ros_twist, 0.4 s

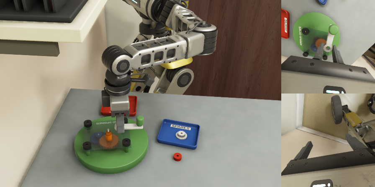R 42 -272 459, 0 0 -100, 0 100 0, 110. L 422 544 973, 0 0 -100, 34 94 0, 28. Base. Camera 660 1136 1532, -37 -73 -58, -89 45 0

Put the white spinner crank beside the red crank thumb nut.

right_twist: {linear: {x: 0.000, y: 0.000, z: 0.000}, angular: {x: 0.00, y: 0.00, z: 0.00}}
right_gripper: {position: 0.110}
left_twist: {linear: {x: -0.143, y: 0.213, z: 0.002}, angular: {x: 0.00, y: 0.00, z: 0.00}}
left_gripper: {position: 0.000}
cmd_vel: {linear: {x: 0.000, y: 0.000}, angular: {z: 0.000}}
